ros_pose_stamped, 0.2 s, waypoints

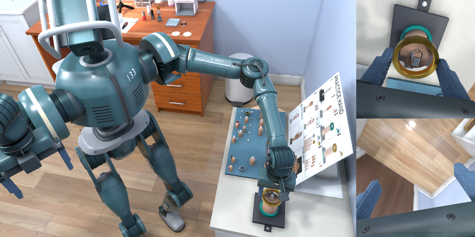R 306 -282 490, 0 0 -100, 0 100 0, 110. L 541 284 108, 0 0 -100, -78 -63 0, 66. Base. Camera 837 -217 1036, -61 36 -70, 59 80 -10
right_pose: {position: {x: 0.3065, y: -0.2820, z: 0.4900}, orientation: {x: 0.001, y: 1.000, z: 0.000, w: 0.000}}
right_gripper: {position: 0.1100}
left_pose: {position: {x: 0.5410, y: 0.2835, z: 0.1084}, orientation: {x: 0.903, y: -0.430, z: -0.001, w: 0.000}}
left_gripper: {position: 0.0658}
base: {forward: 0.0000, left: 0.0000, turn_left: 0.000}

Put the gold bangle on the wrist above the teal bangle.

right_pose: {position: {x: 0.3063, y: -0.2821, z: 0.4900}, orientation: {x: 0.001, y: 1.000, z: 0.000, w: 0.000}}
left_pose: {position: {x: 0.5405, y: 0.2831, z: 0.0882}, orientation: {x: 0.903, y: -0.429, z: 0.000, w: 0.000}}
left_gripper: {position: 0.0599}
